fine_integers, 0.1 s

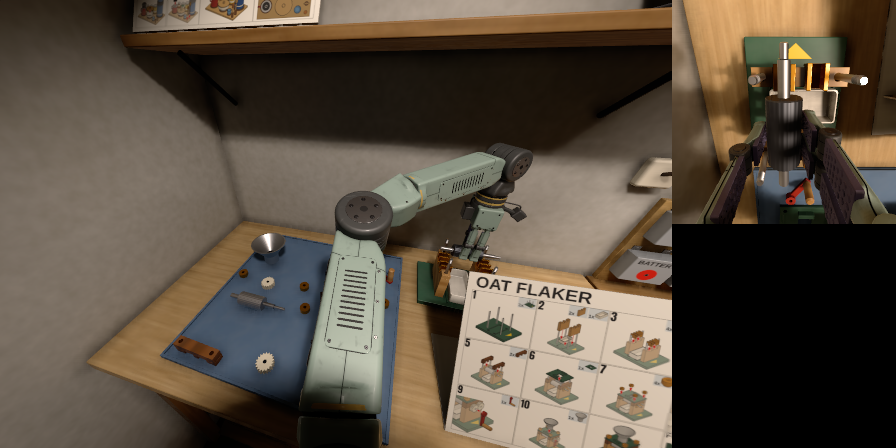R 728 -359 146, 0 0 -100, -96 28 0, 35. Base. Camera 245 1 550, 83 1 -56, 1 -100 0
72756,-35933,14616,-18865,25118,29,3501,0,0,0

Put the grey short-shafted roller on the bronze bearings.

72712,-35894,14252,-18851,25133,20,2599,2,-1,1
